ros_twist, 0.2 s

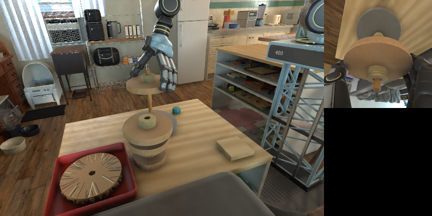R 747 -144 200, 39 21 -90, -47 88 0, 152, tips 0 -97 173, 30 86 177, 0 94 176, -30 86 177. Base. Camera 962 481 431, -34 -82 -46, -91 40 -3

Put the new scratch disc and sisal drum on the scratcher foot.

twist: {linear: {x: 0.001, y: 0.000, z: -0.170}, angular: {x: 0.00, y: 0.00, z: 0.00}}
gripper: {position: 0.152}
thumb: {thumb_x: 0.000, thumb_y: 0.000, thumb_z: 0.000}
index: {index_x: 0.000, index_y: 0.000, index_z: 0.000}
middle: {middle_x: 0.000, middle_y: 0.004, middle_z: -0.005}
ring: {ring_x: 0.000, ring_y: -0.005, ring_z: 0.000}
cmd_vel: {linear: {x: 0.000, y: 0.000}, angular: {z: 0.00}}
